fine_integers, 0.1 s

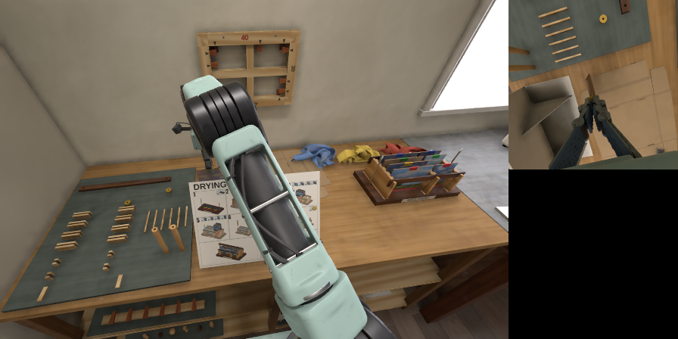R 631 196 206, 0 -2 -100, 100 1 0, 3. Base. Camera 3 122 746, 74 -11 -67, -15 -99 0
63135,19590,20597,22013,22182,-156,276,0,0,0

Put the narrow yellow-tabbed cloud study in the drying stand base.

63136,19619,20614,22014,22181,-150,0,94,-3484,2
